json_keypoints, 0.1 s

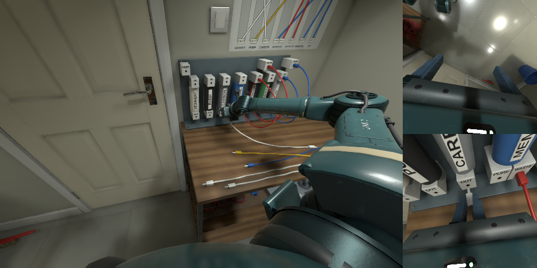R 565 -523 84, 70 -26 -66, -35 -94 -1, 14. L 301 378 210, 0 0 -100, 1 100 0, 110. Base. Head -34 38. Camera 101 -48 462, 65 -44 -61, -56 -83 0
{"right": {"points": [480.3, -491.9, 163.4, 570.5, -507.1, 83.9, 558.7, -538.5, 83.6]}, "left": {"points": [300.6, 379.1, 329.7, 301.3, 443.5, 209.4, 300.4, 313.5, 210.0]}, "base": [0.0, 0.0, 0.000], "head": [-0.591, 0.662]}

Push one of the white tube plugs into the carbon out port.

{"right": {"points": [483.4, -492.8, 162.4, 571.1, -514.3, 82.8, 564.2, -533.0, 82.7]}}
